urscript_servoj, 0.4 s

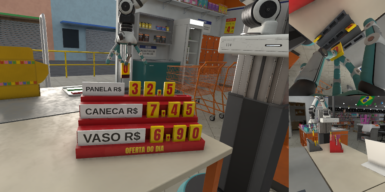R joints 35 43 89 0 48 57, 548 -347 266, 1 0 -100, -5 -100 0, 7, tips 0 -12 145, 98 -32 140, 6 10 146, -6 10 146, -99 -32 140. Torso joints 857. Base. Camera 924 474 338, -50 -82 -26, -86 51 6
servoj([0.6187, 0.7425, 1.5558, 0.0025, 0.8360, 1.0008])
rq_move(243)
set_thumb([0.000, -0.012, 0.145])
set_index([0.098, -0.032, 0.140])
set_middle([0.006, 0.010, 0.146])
set_ring([-0.006, 0.010, 0.146])
set_little([-0.099, -0.032, 0.140])
set_torso([0.857])
set_base([0.000, 0.000, 0.0000])

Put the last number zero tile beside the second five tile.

servoj([0.5023, 0.4763, 1.8928, 0.0017, 0.7734, 1.2083])
rq_move(237)
set_thumb([0.000, 0.014, 0.126])
set_index([0.089, -0.030, 0.145])
set_middle([-0.007, -0.012, 0.128])
set_ring([0.007, -0.010, 0.129])
set_little([-0.097, -0.031, 0.142])
